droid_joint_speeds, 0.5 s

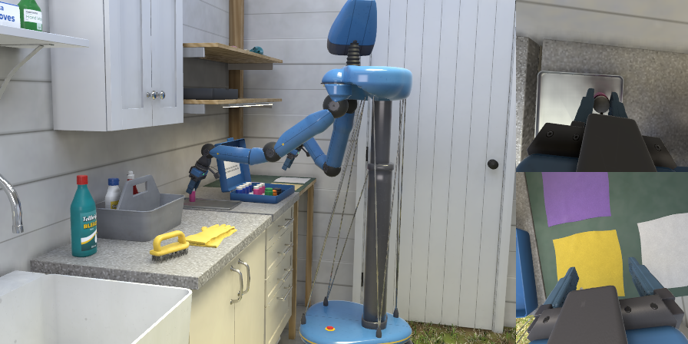R joints 43 10 119 18 -109 -33, 449 -465 112, 44 0 -90, 0 -100 0, 94. L joints 0 47 48 3 -69 -6, 786 200 60, 43 -5 -90, -10 -99 0, 30. Torso joints 696. Base. Camera -253 2765 538, 26 -96 -14, -96 -26 1

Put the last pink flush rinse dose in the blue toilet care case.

[0.00, 0.00, 0.00, 0.00, 0.00, 0.00, 0.00, 0.00, -0.06, 0.22, 0.00, -0.16, 0.01, 0.75, 0.000, 0.000, 0.000, 0.000]
